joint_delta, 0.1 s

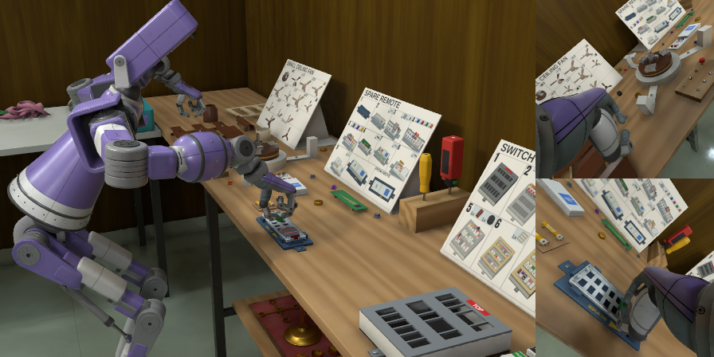R joints 139 82 -109 118 64 -54 25, 512 -349 40, 4 -19 -98, 96 28 -1, 2, tips 18 34 106, 19 57 108, 6 45 63, -10 42 56. L joints 135 130 -80 132 99 -71 -3, 290 443 127, 0 0 -100, -100 9 0, 5, tips 17 -32 107, 18 -61 108, 7 -44 74, -10 -40 66. Torso joints 293. Base. Camera 329 -1854 696, 9 94 -34, 99 -11 -3

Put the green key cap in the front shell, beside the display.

R488498496500483510515498t501507497i501492495m500500500r500501500 L500500500500500500500501t500500500i500500500m500500500r500499499 B500500500
